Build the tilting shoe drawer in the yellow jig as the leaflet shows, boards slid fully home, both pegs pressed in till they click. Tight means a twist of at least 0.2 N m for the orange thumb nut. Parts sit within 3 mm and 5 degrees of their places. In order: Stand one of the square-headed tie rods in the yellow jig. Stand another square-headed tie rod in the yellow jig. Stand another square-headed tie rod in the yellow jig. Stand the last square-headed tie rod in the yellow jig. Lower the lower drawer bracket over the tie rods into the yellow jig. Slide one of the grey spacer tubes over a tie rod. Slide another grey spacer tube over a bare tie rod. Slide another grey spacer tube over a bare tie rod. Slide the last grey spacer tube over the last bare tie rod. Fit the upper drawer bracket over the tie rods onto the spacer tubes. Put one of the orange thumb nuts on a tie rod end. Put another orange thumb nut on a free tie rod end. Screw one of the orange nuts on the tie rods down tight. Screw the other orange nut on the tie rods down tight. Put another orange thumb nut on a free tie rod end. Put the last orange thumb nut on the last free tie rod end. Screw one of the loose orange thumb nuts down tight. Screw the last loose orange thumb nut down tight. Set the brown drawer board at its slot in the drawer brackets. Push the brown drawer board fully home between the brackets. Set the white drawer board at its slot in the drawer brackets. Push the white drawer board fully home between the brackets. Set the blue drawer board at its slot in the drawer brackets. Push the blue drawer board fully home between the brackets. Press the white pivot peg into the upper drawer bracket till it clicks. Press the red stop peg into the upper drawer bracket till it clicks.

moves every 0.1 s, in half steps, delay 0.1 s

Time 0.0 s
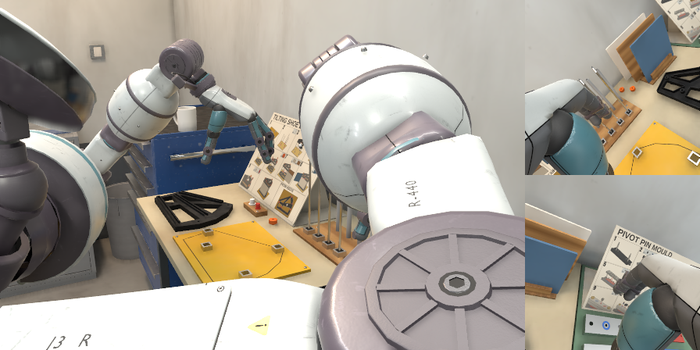C518 R553573407500600500600500505119t521486652i530630654m506630655e521539291 L484573512501600501400501496119t521514652i530370654m506370654e379593543

hold
R500496500e502506499 L500496500
R498486501e506520506 L498486501e511498501
R498474501e510522512 L498474501e517494501
R500462500e509516514 L500462500e517484501
R500452500e505502515 L500452500e515468502
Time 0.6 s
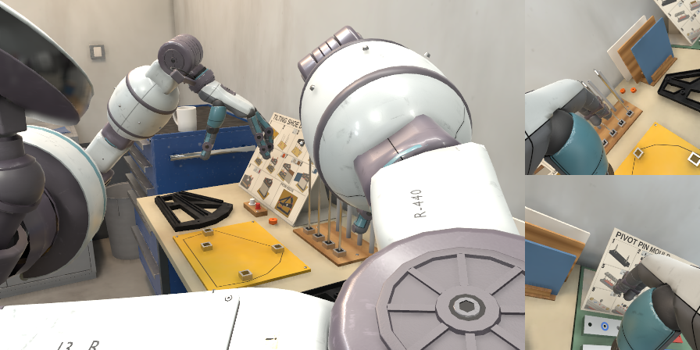C518 R552569407500600500600500505119t521486652i530630654m506630655e523542292 L484569512501600500400501496119t521514652i530370654m506370654e381592544

R500444500499500498500e503496516 L498444501e518460503
R498442501e501490516 L497442499e516458503
R500444500e500484515 L500444500e513458502
R500450500e497478511 L502450499e509458501
R500452500e497476511 L502450499499500498500e507458502
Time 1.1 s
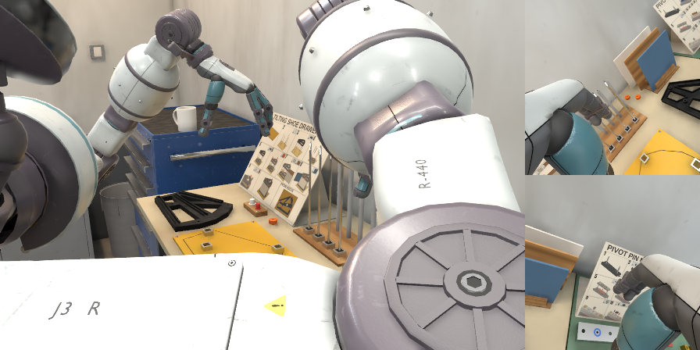C518 R552555407501600500600499505119t521486652i530630654m506630655e523540296 L484555512501600500400501496119t521514652i530370654m506370654e385582544

R500458500e499478509 L500458500e504464501
R500464500e498482507 L498464501e504470501
R500468500e498482507 L500468500e506472500
R500468500e498482507 L500468500e506472498
R500460500e497478509 L500460500e506464500
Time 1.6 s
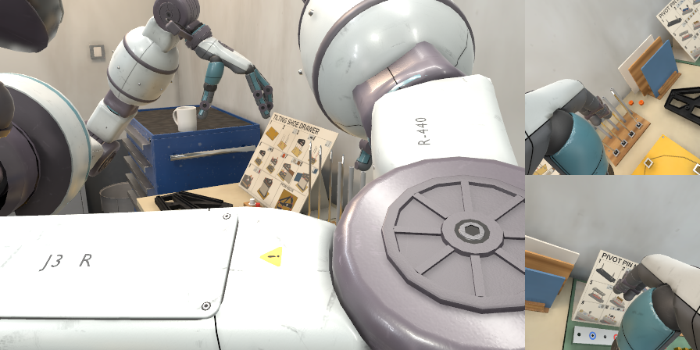C518 R552545407501600500600499505119t521486652i530630654m506630655e522535298 L484545512502600500400502496119t521514652i530370654m506370654e386574544

R500460500e497478509 L500458500e506462500
R500458500e497478509 L500458500e506462500
R500460500e495478510 L500462500e506464498
R500456500e495476510 L500456500e506462498
R500456500e493476513 L500454500e506458500
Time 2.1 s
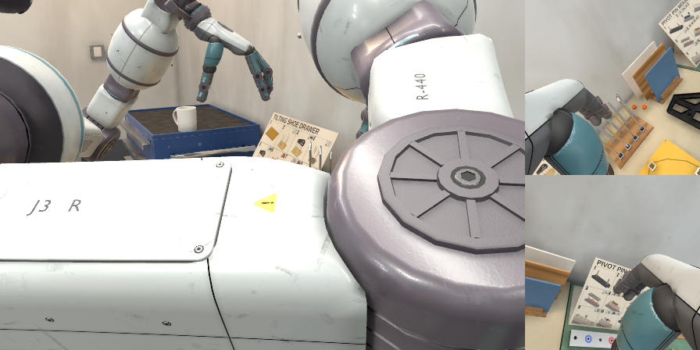C518 R552534407501600500600499505119t521486652i530630654m506630655e522529301 L484535512502600500400502496119t521514652i530370654m506370654e388565544

R500462500e493482513 L500458500e506462498
R500470500e492490513 L500466500e503468497
R503478501e491496511 L503476501501500502500e503476495
R503492501501500502500e494512514 Le505488496
R503504501e498520513 L502500499
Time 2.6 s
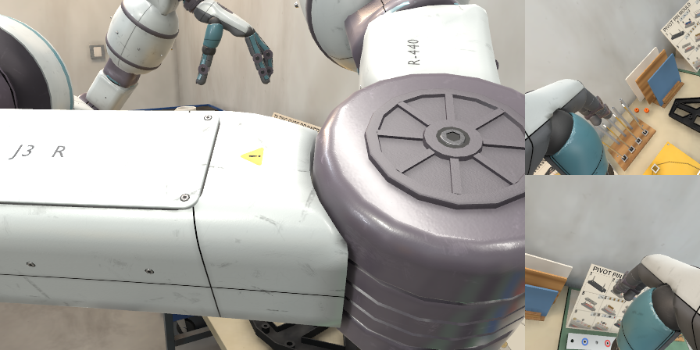C518 R552526407501600500600499505119t521486652i530630654m506630655e520525304 L484526512501600500400501496119t521514652i530370654m506370654e389556544

R502506499e500516508
Re501500504
hold
L498498501
hold
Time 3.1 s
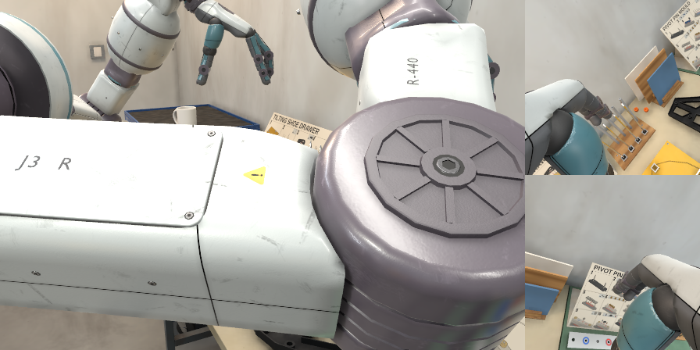C518 R553527407500600500600500505119t521486652i530630654m506630655e519529305 L484527512501600500400501496119t521514652i530370654m506370654e389556544

B498502502
B494507506
B489512511
B485517515
B481521519
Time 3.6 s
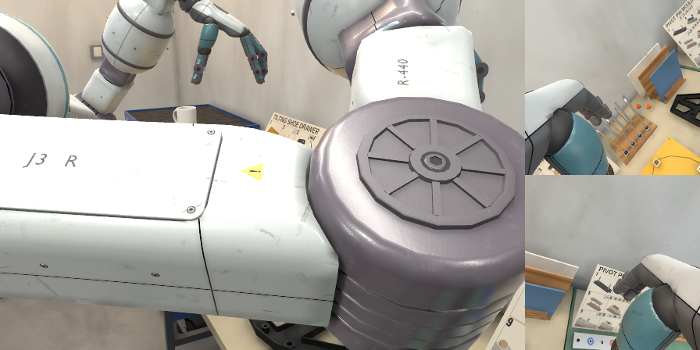C518 R550527412500600501600500507119t521486652i530630654m506630655e518528309 L479526517500600501400500494119t521514652i530370654m506370654e385556546

B477525523
B473529527
B470532530
B467535532
B465537534
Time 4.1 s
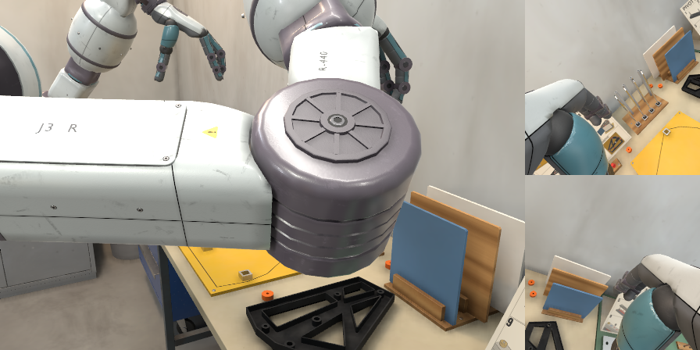C518 R532527440500600500599500516119t521486652i530630654m506630655e511528333 L452527538501600501401501485119t521514652i530370654m506370654e358556557

B464538536
B463539537
B463539537
B463539537
B464538536
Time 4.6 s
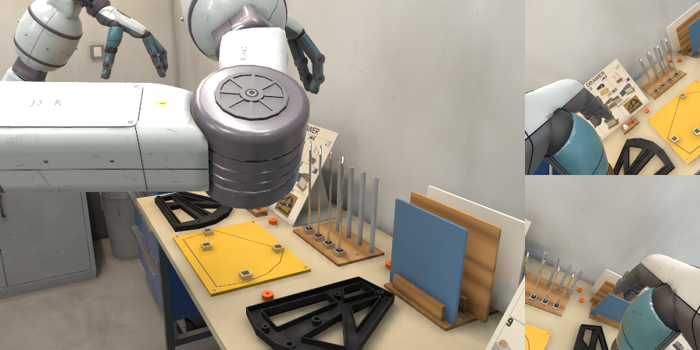C518 R506527473500600500596500527119t521486652i530630654m506630655e495528367 L416527561501600500404501474119t521514652i530370654m506370654e316556571

B465537535
B467535532
B470532530
R501500497500500500500 B474529527
B477525523
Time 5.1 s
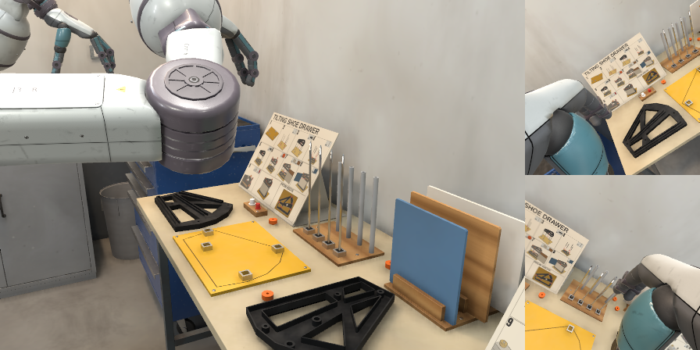C518 R474527504500600500592500538119t521486652i530630654m506630655e477528397 L375527581501600500407501463119t521514652i530370654m506370654e275556578

B481521519
B485516515
B490512511
B494507506
hold
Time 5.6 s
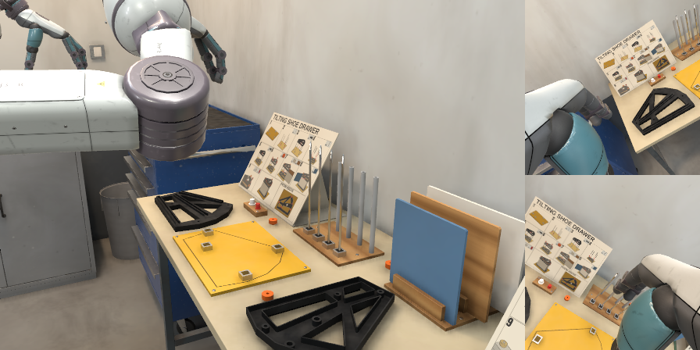C518 R455526520500600500590500544119t521486652i530630654m506630655e466528413 L351526590501600501410501457119t521514652i530370654m506370654e253556580

hold
hold
hold
hold
hold
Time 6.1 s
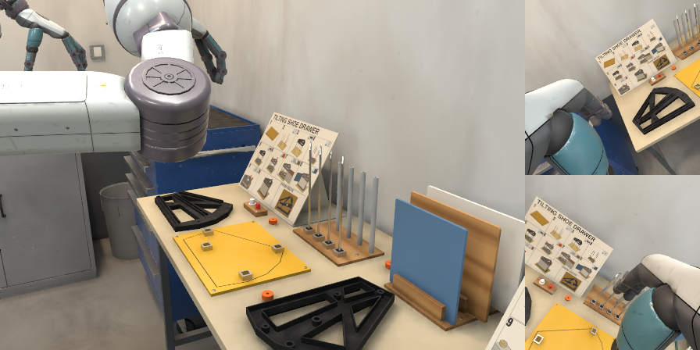C518 R456527520500600500590500544119t521486652i530630654m506630655e466528413 L351526590501600501410501456119t521514652i530370654m506370654e252556581

hold
hold
hold
Rm500499500
Ri498500500m500485501
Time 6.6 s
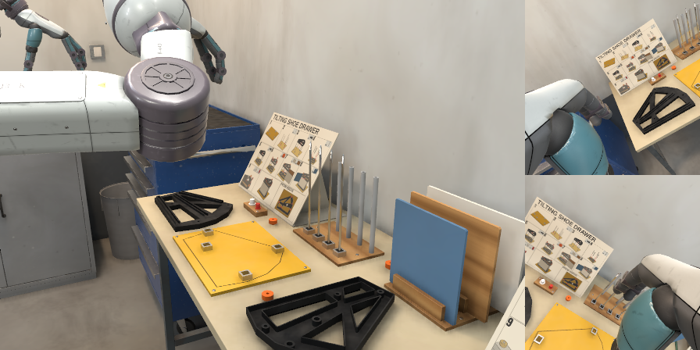C518 R455527520500600500590500544119t521486652i530630654m506630655e465528413 L351526590501600501410501456119t521514652i530370654m506370654e251556581

Ri495500500m500447484
Ri493500499m502430455
Ri494500499m503447446
Rm502479461
Rm501495484
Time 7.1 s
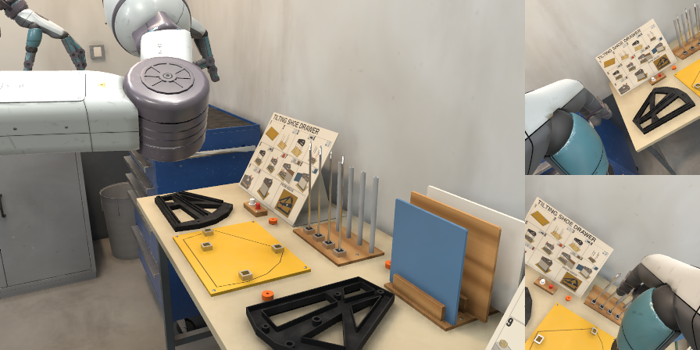C518 R455527520500600500590500544086t521486652i522629653m508556606e465528413 L351526590501600501410501456119t521514652i530370654m506370654e251556581

Rm500498492
Rm500500495
hold
Li499500500m500502500
Li497500500m500524498
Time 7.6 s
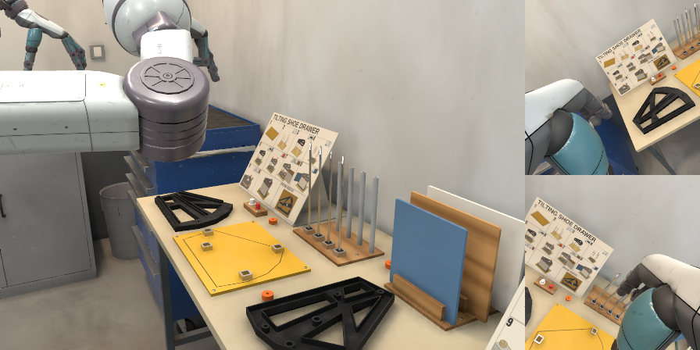C518 R455527520500600500590500544085t521486652i522629653m508554593e465528413 L351526590501600501410501456119t521514652i530370654m506370654e251556581

Li494500500m500554482
Li493500499m502566454
Lm503547449
Lm502520464
hold
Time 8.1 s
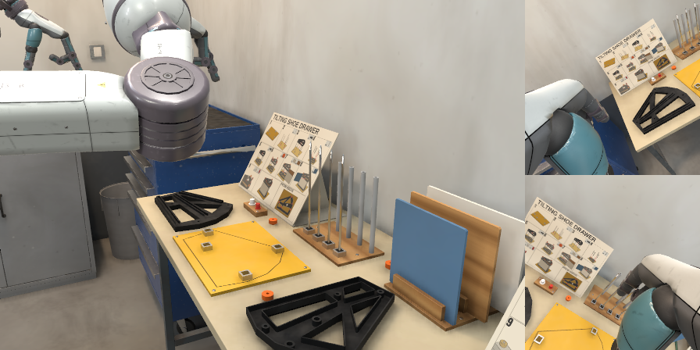C518 R455527520500600500590500544085t521486652i522629653m508554593e465528413 L351526590501600501410501456085t521514652i522374654m508443606e251556581

Lm500502492
Lm500500494
hold
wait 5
B501501500
B508505498
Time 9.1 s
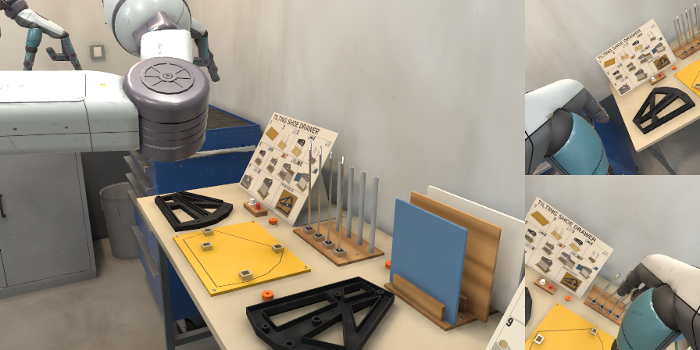C518 R455527520500600500590500544085t521486652i522629653m508554593e465528413 L351526590501600501410501456083t521514652i522374654m508445593e251556581

B521513495
B534520493
B539523492
B534520493
B521513495
